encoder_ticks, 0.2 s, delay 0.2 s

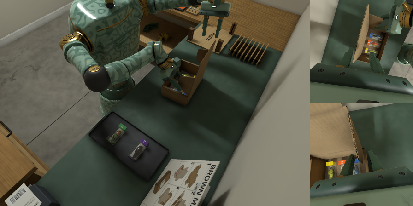R joints 116 23 -100 113 83 -90 113, 564 -25 139, 67 13 -73, 19 -98 0, 40. L joints 116 27 -59 75 146 -136 23, 578 140 335, 21 -30 -93, -97 -19 -16, 45. Torso joints 237. Base. Camera 817 -555 817, -35 45 -82, 79 62 0
3368,2309,916,3336,2992,1029,3336,40,3369,2360,1375,2903,3708,499,2315,45,237,0,0,2048

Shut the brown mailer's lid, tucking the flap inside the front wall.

3368,2309,915,3337,2992,1028,3337,0,3368,2361,1375,2906,3706,500,2317,45,237,0,0,2048
